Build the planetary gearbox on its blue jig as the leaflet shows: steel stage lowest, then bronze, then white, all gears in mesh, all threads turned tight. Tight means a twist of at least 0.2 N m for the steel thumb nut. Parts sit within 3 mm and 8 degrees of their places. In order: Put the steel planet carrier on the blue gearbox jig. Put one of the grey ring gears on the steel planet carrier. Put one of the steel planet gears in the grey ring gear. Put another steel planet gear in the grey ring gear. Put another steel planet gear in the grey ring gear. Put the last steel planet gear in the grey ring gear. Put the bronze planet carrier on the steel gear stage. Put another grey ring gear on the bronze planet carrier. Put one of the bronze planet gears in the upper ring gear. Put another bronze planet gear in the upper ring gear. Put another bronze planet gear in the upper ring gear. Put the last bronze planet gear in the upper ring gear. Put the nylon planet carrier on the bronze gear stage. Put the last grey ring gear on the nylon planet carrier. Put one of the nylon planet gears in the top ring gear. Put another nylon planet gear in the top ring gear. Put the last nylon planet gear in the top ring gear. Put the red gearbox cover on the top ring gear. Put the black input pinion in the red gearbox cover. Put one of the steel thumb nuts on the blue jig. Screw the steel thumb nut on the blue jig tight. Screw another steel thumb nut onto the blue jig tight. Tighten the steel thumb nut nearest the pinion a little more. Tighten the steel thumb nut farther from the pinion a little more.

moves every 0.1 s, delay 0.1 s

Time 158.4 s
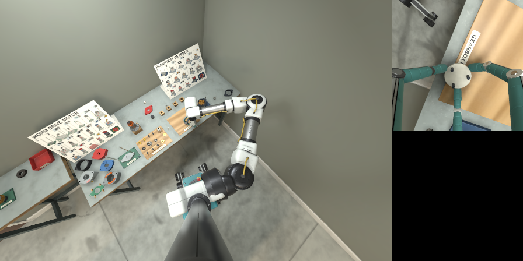C570 R492751357500600500446500584044t500473699i525514700m474515699e579656340

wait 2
Rt500507498i489495497m512494497
R500498499t500508498
R500493500m513493497
R501486501t500507499i488494497
R502478505500499500500
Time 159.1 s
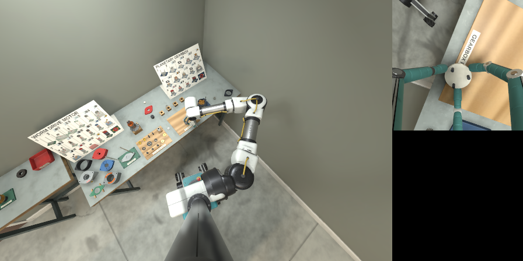C570 R492750357500600500446500584044t500473699i524515700m474515699e579656340

R504473510m512494498
R507470518500498500500e507486497
R510470525e506485497
R514471533500498500500e508486496
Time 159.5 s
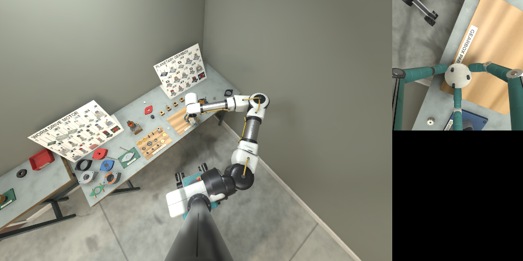C569 R493743360500600500445500583044t500473699i524514700m474515700e581652340

R517471540500498500500e508489496
R520472547500498500500e505490497
R522474552500498499500e503493498
R524476555500498499500i488495497m513494497e498493500
